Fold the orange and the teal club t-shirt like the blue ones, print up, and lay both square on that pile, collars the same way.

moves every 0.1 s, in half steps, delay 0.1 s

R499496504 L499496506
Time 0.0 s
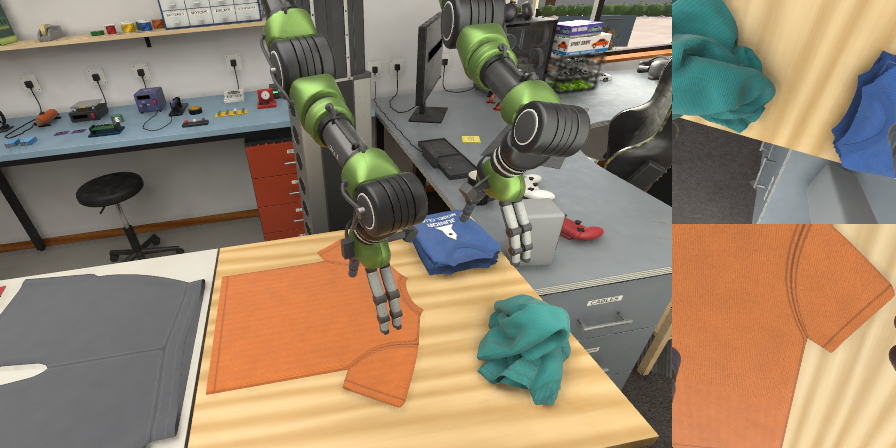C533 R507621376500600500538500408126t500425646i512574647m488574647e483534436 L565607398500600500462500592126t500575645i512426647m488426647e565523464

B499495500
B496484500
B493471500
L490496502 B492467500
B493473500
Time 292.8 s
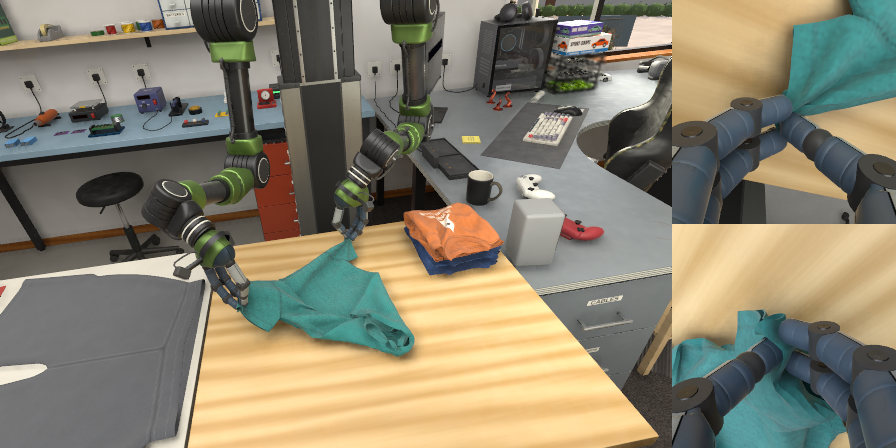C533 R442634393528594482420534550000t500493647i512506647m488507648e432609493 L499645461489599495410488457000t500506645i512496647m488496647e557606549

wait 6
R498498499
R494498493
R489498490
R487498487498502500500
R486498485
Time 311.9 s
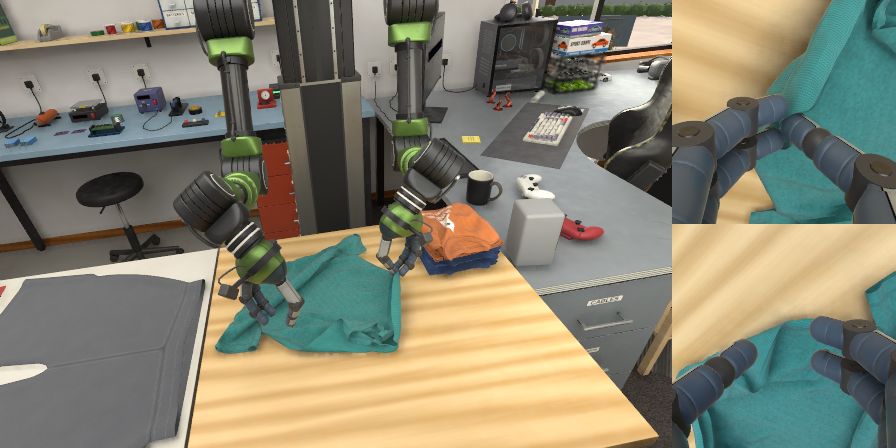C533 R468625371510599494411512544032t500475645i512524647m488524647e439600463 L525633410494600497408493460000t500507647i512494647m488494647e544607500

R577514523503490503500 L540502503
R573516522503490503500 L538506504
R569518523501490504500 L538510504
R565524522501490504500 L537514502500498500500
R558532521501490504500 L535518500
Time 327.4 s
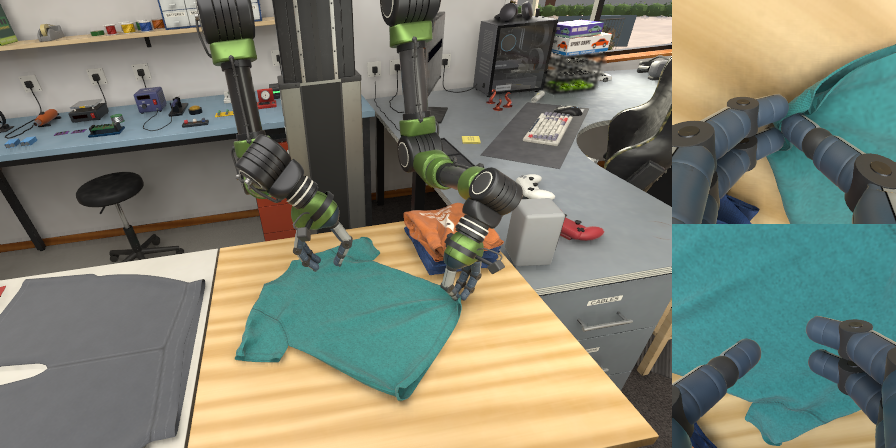C533 R487622406510599498401510512028t500477645i512522647m488522647e443607482 L557650406499600499416498445000t500507646i512494647m488494648e551607499

R499510595501478504500
R503512592501478504500
R506512589501480504500
R510514586503480503500
R511514584502480501500
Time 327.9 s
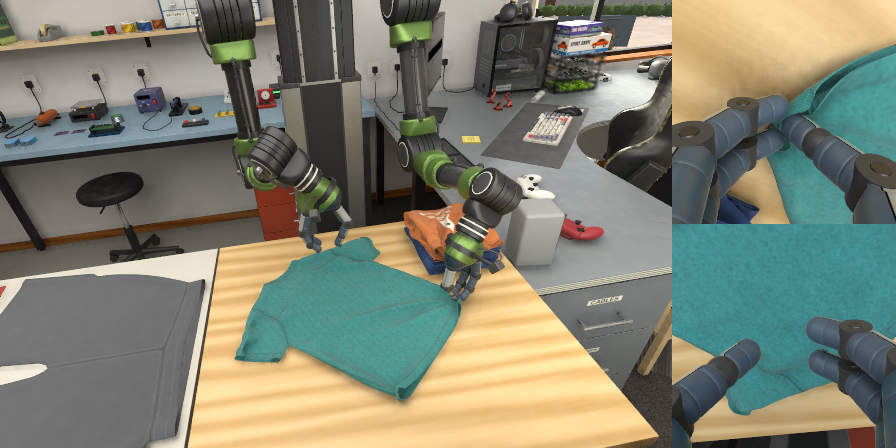C533 R488624425507600499400507497028t500477645i512522647m488522647e439609495 L557650406499600499416498445000t500507646i512494647m488494648e551607499

R510512570500484502500
R506508544
R503502520500496500500
hold
hold
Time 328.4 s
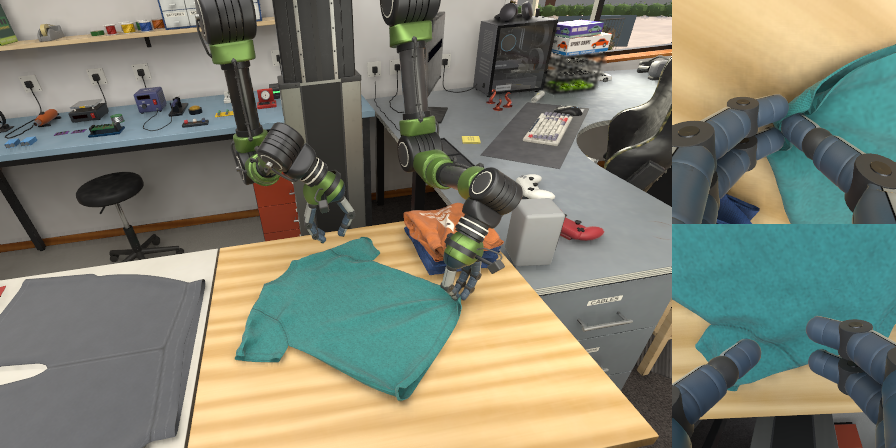C533 R489626435506600500401506488028t500477645i512522647m488522647e437610503 L557650406499600499416498445000t500507646i512494647m488494648e551607499

hold
R505502511500498500500t500502499i500498499m500498499
R511504520500494502500t500505499i500496499m500495499
R520508532500490502500t500501500i500499500m500498500
R526510541499486502500t500503499i500497499m500497499
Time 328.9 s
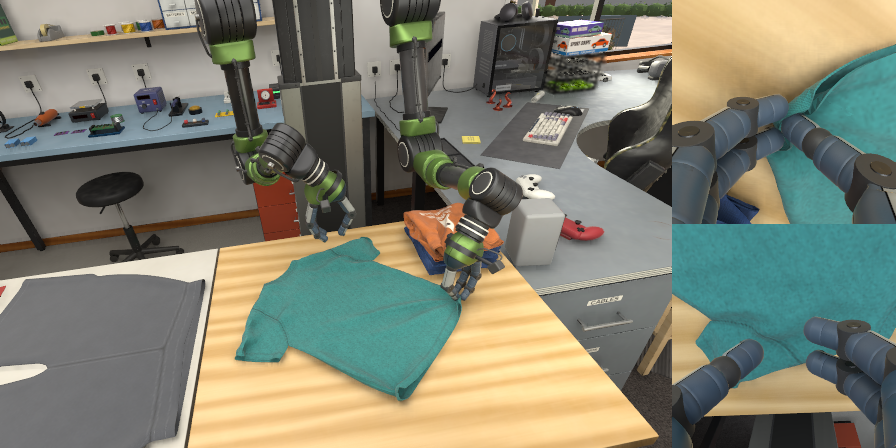C533 R490626437506600501401506487023t500480645i512520646m488520646e436610504 L557650406499600499416498445000t500507646i512494647m488494648e551607499

R530516549499484502500t500498501i500501501m500502501
R533520554499482502500
R536526557501482504500i500502501
R538532559499480504500m500501500
R538536559499480504500
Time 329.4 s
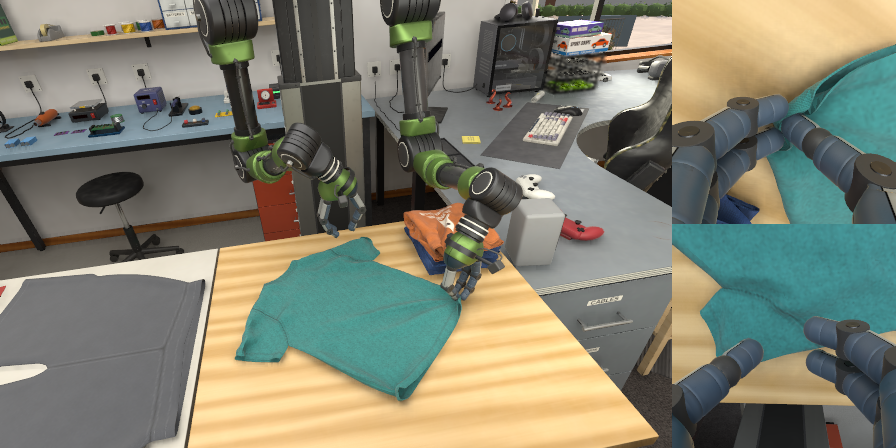C533 R497630447504600501403504475026t500478646i512521647m488521647e434610508 L557650406499600499416498445000t500507646i512494647m488494648e551607499

R540540558499478502500
R540542556500478502500
R541544554500478502500
R541546552499480502500
R538546549499480502500
